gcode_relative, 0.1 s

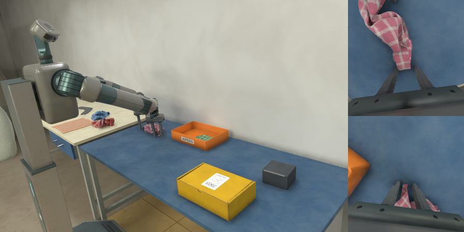R 715 25 14, 12 8 -99, -56 83 0, 44. L 751 258 13, 0 0 -100, -97 23 0, 56. Base. Camera -361 -1502 751, 60 74 -31, 75 -66 -11

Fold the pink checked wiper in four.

T1 G91 G1 X0.2 Y0.4 Z0.3 A0.0 B0.0 C0.0 S39.6
T2 G91 G1 X0.2 Y-1.7 Z0.2 A0.0 B0.0 C0.0 S49.8
